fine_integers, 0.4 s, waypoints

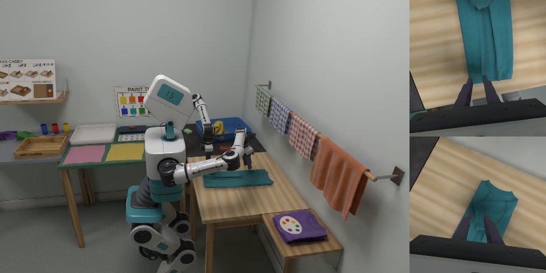R 560 49 81, 28 10 -96, 27 -96 -2, 36. L 310 83 77, 4 -1 -100, -7 -100 1, 30. Base. Camera -9 -1401 1024, 17 88 -44, 98 -18 2
56011,4888,8084,-30188,-4037,-4486,3620,31020,8341,7682,31317,-1124,577,3028,0,0,0

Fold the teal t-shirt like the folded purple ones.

56748,-259,8993,-31065,1763,-3277,3620,35920,15343,9136,31091,-3152,1749,3322,-11,0,0
